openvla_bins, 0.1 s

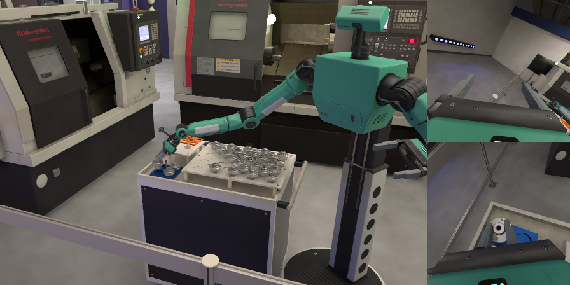R -311 90 2040, -67 72 20, -14 -38 91, 26. L 510 53 1088, -99 12 -10, -15 -65 75, 110. Base. Camera 973, 0 -92 -39

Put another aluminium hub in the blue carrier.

128 130 129 128 128 128 0 128 128 128 128 128 128 255 128 128 128
